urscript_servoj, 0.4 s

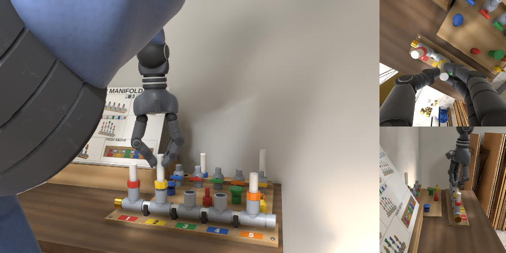R joints 140 17 -126 130 -49 25 -116, 550 -29 985, 3 -2 -100, 68 -73 4, 5, tips 0 -16 175, 15 10 177, -15 13 177. Torso joints 568. Camera -35 -471 1168, 85 51 -14, 51 -86 -1
servoj([2.4503, 0.3051, -2.1942, 2.2701, -0.8529, 0.4331, -2.0271])
rq_move(247)
set_thumb([0.000, -0.016, 0.175])
set_index([0.015, 0.010, 0.177])
set_middle([-0.015, 0.013, 0.177])
set_torso([0.568])

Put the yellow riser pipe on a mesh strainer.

servoj([2.4083, 0.3368, -2.1591, 2.2543, -0.8894, 0.4470, -1.2635])
rq_move(255)
set_thumb([0.000, 0.001, 0.168])
set_index([0.015, -0.003, 0.172])
set_middle([-0.015, 0.000, 0.171])
